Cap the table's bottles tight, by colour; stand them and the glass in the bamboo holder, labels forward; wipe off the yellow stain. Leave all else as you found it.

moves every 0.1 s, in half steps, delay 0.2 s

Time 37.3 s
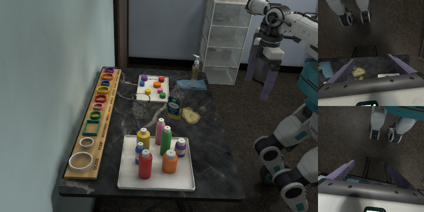C534 R626633543500600500510500400128e633578617 L598619466500600500510500400128e648564412

hold
R504500490494500497500 L500500500501506501500
R513502476487502493500 L500502500501516504500
R523500452476506484500 L499504499503536508500
R531492427462508476500 L497506500503556514500
R534478401446514469500 L496506501501572518500
R534462384435520463500e513548521 L494508500500580523500e523514466
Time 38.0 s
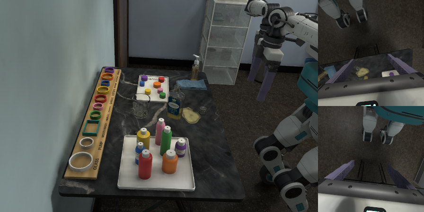C534 R630633535509599486506485401128e633581617 L597620466495600502489502401128e649565410

R521442380431526462500 L496508499497582525500
R502420385429532460500 L497506500493584527500
R473402402429538460500 L497506500489582528500
R446390421432544463500 L496506499486582528500
R421386440436546465500e521538516 L496506499484580530500e530514470
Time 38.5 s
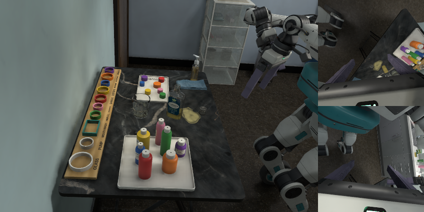C534 R635618504528564428471435430128e636594622 L596621466476597510424488437128e655570401

R401388463441548466500 L497506500480580531500
R385394487445550467500 L497506500477578534500
R374404507449550469500 L496506501474576534500
R368416527453550470500 L496506499472574534500
R366426544458550472500 L496506499469574537500e533514476
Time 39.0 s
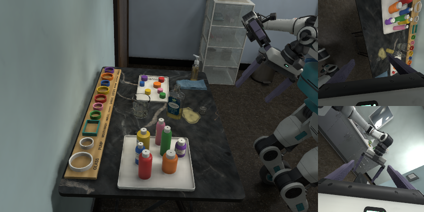C534 R609588494499509400429430495128e640604625 L595623466458589517411456510128e663575393

R366440561460550472500 L497504500466572540500
R370452573463550472500 L497504500463568540500
R371464586465550473500 L497506500462564538500
R375472599468550473500 L499504499463558537500
R381486607469550472500 L499502499469544528500
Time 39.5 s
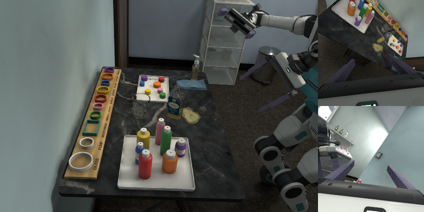C534 R573571509452479415425460552128e643599629 L594625466442578524460447575128e671580386

R390498616470550470500 L499500499479528518500
R397512623472550469500 L499502501490514510500
R406520627472550469500
R419532631470550467500 L500500500500500500500
R432546636469550463500
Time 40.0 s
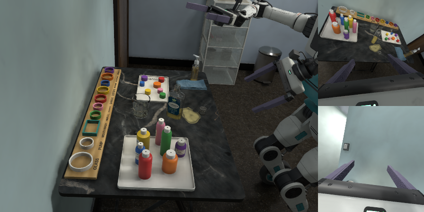C534 R542569540414479454453499588128e644586631 L594625466435571528495460592128e677583384

R446560636469550460500
R463570633469550458500
R483584627468548450500
R501596617466548446500
R527606600466546441500
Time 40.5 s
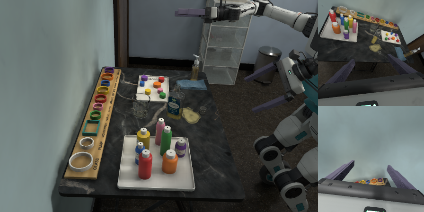C534 R526585578400509502505536593128e645583631 L594625466435571527495460592128e677583383

R549612578466542435500
R573608551465538431500e493482490
R595600524466530426500e492482489
R615584499466520424500e493486490
R627566480466512421500 Le501494499
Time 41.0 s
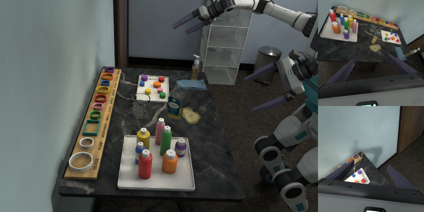C534 R539614600431567525563540566128e644580630 L594625466435571527495460592128e677583384

R624544469469506426500
R610524466473500439500
R586514473479496453500
R558504482486496469500
R531500489492498483500
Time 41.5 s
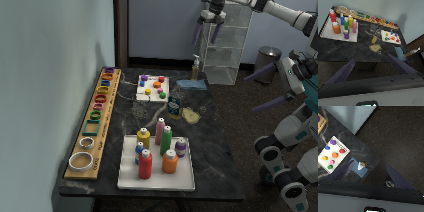C534 R569627595484599507583509554128e642577628 L594625466435571527495460592128e677582383

R511500494
R501502499500500497500
hold
hold
B501500506
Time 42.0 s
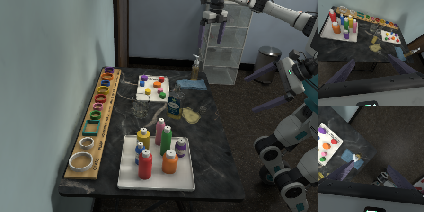C534 R577628592500600500583500556128e641578627 L594625466435571527495460592128e677582383

B503500521
R499500499 L500502497 B505500537
R499500496 B506500545
L501500499 B506500541
B504500526
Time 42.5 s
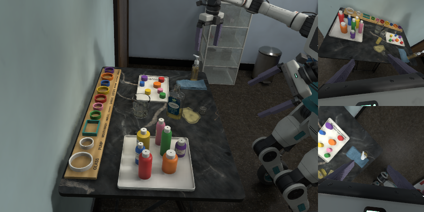C534 R570628581500600500579500562128e633578622 L597625456433571522488460591128e684582381

R500500503 B504500508
R501500504 L500500503 B511500499
B523500498
R496502499 B535500499
B546500499
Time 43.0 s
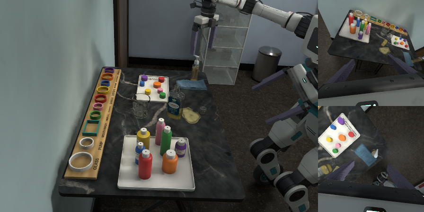C534 R562627571500600500575500567128e621578614 L597625449431570518482460590128e691582378

B554500499
B560500499
B562500499
B561500499
B558500499
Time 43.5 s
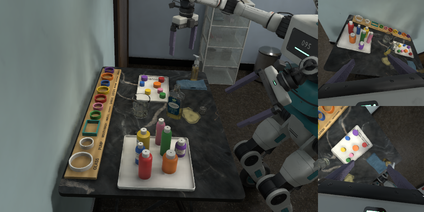C534 R538627565500600500575500566128e596578609 L572625443432571518483460590128e665582372

B552500499
B544500499
B533500499
B521500499
B509500500
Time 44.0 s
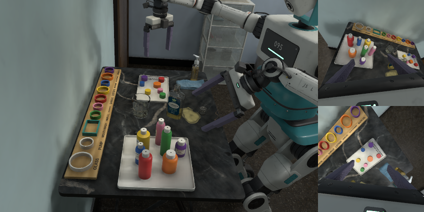C534 R508628558501600500575500566128e567578602 L542625436432571519483460590128e635582365

B503500507
B503500517
L499500499 B504500521
B503500513
hold
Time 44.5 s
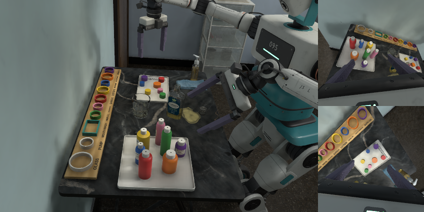C534 R500627552500600500573500568128e558578598 L538625431431571516480460589128e632582363

hold
hold
hold
hold
hold
R499510507500492500460 L500506508497502503460
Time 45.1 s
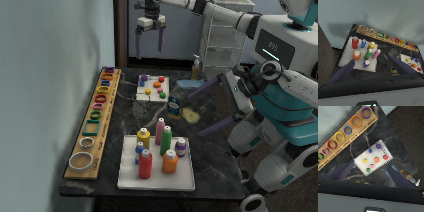C534 R498628550500600500572500569128e555578596 L538625429431571515479460589128e634582363

R496524516500484500460 L500516523496506507460
R491544528500470500460 L501528544493512513460
R489562540500454500460 L501540555490518518500
R486582554500440500460 L503552551486524525460
R484594561500434500467 L503560537482526530460
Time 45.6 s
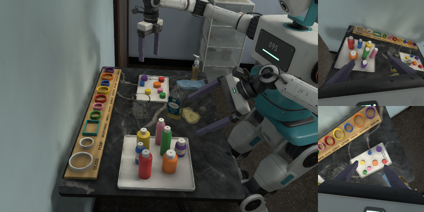C534 R497635555500600500558500581088e556580598 L538630436427566517488463592116e631584363

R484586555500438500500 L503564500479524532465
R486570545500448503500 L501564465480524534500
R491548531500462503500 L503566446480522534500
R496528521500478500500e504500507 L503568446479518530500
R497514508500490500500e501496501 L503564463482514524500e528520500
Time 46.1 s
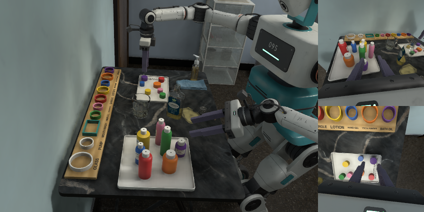C534 R493657569500600500508500600047e560589603 L538647437415547525518481597052e637597362

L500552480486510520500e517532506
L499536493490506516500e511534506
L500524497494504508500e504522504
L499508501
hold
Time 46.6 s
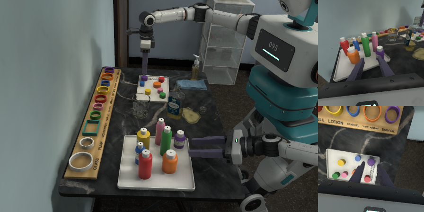C534 R493659571500600500500500600047e560589604 L539662430411535528530499595052e647606362

hold
hold
R500500500500496500500 L499500510500502500500
R500500500500490500500 L499500524500506500500
R500500500500488500500 L499500533500510500500
R500500500500490500500 L499500538500512500500
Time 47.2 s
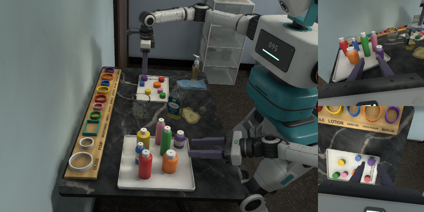C534 R493659571500600500499500600047e560589604 L539662431411534529531500595052e647607363

L500500534500510500500
L499500527500508500500
L499500516
hold
hold
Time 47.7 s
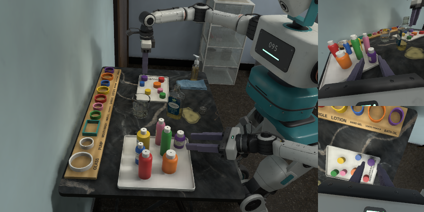C534 R493659571500600500492500600047e560590604 L539662440414534538540500592052e643609364

R500506500 L494500503
R500514500 L484504507
R500528500 L473510513
R500536500 L466512517
R500536500 L462514518
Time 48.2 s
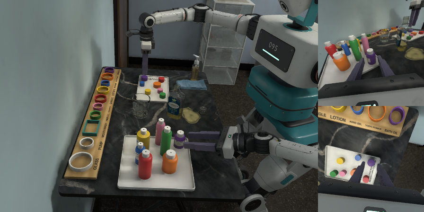C534 R493661571500600500493500600047e560590604 L536663442414534538540500592052e640610364

R500532500 L463514517
R500524500 L473510513
R500516500500500500475 L484506507497500500478
L493502501
L497502500500500500500
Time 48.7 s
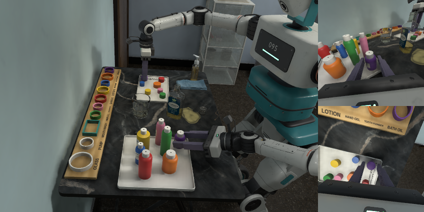C534 R493670571500600500493500600047e560593603 L528666446414534538540500592052e631614368

hold
hold
hold
R500498500 L501498499
R500492500 L501494499
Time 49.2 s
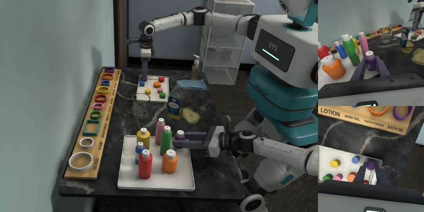C534 R493670571500600500493500600033e560594603 L527667446414534538540500592038e630614368

R501480499500498500500 L500486500
R503464486500496500500 L500474500500500500490
R506452469500492500500 L501460501500498500500
R511446438500486500500 L501450507500496500500
R516446411501482499500e477478472 L504450516500494500500
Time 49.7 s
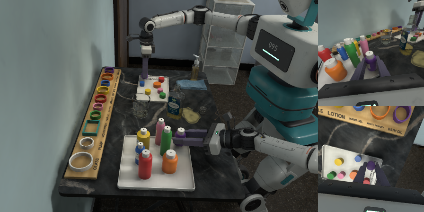C534 R493666569500600500491500600033e560592603 L527664446414534538540500592038e630612367

R517448395501478499500 L508466531500492500500
R520448390499476499500 L508486545500490500500
R519450388499474499500e468478445 L496508555500490500500
R519450388500474500500e466474438 L477522559501490501500e432542548
R520460387500474500500e468478431 L450526555501490501500
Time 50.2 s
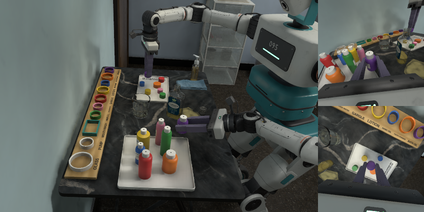C534 R498650542500600500471500596033e554587595 L528654454411535531533501594037e624609369

R521474383499476499500 L429524551500490500500
R520496381499476499500 L419526544500490500500
R520508378499474501500 L421522537500492500500
R520518378499474501500 L436524527500494500500
R520518378499476501500e487500405 L453524518500494500500
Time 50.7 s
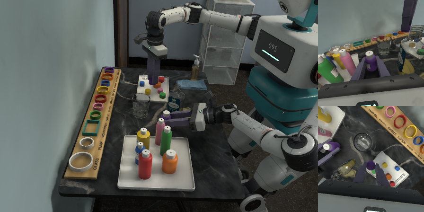C534 R504643510501600501448500586033e545583574 L511661468409534522524500597037e604619385

R520518384499478501500 L473524510
R519516397499478501500 L489520506
R514514424500484500500 L496516501
R507508453500490500500 L500508500
R501502479
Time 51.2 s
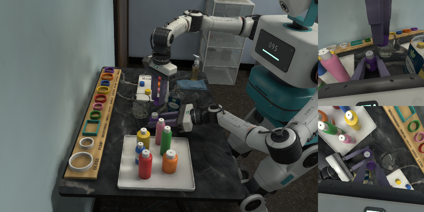C534 R509648479500600501431500572033e542584548 L502667472408534519520500598037e598623395

R500500494
hold
hold
R494508494
R487516487
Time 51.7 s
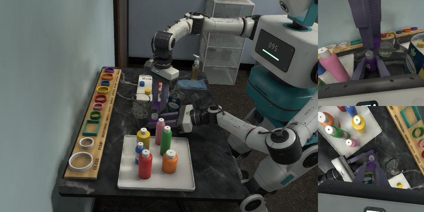C534 R510648475500600500429500570033e543585542 L502668472408534519521500598037e598623395

R484520484
R484518487499500501500
R490518493
R496518496
R499518499
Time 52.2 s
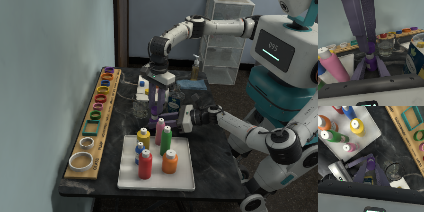C534 R507653472500600500429500570033e544587537 L502668472408534519521500598037e598623395

R500518500
R501512501
hold
hold
hold
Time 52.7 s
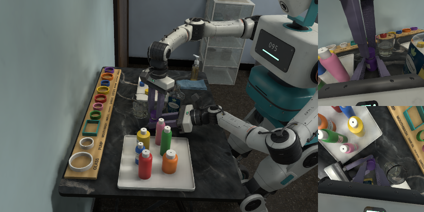C534 R507657471500600500429500570033e544589537 L502668472408534519521500598037e598623395

R499506499
R499510499500504500500
R501508499500522500500
R500506500500548500500e500494503
R500506500499576499500
R500506500499598499500
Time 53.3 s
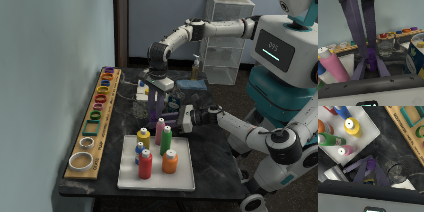C534 R507657471500600500438500578033e544590536 L502668472408534519521500598037e598624395

R500506500500608500500
R500506500500610500500
R500506500500610500500e500500503
R500506500500610500500
R500506500500610500500
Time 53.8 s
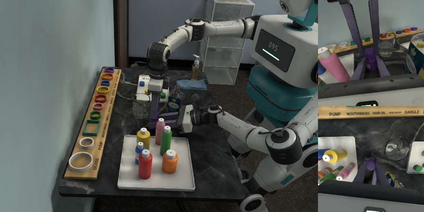C534 R507657471500600500527500596033e544590536 L502668472408534519521500598037e598623395

R500506500500610500500e499498501 L500500500499500499500
R500506500500610500500
R501506499500610500500
R501506499501610501500
R500506500500610500500e499498501
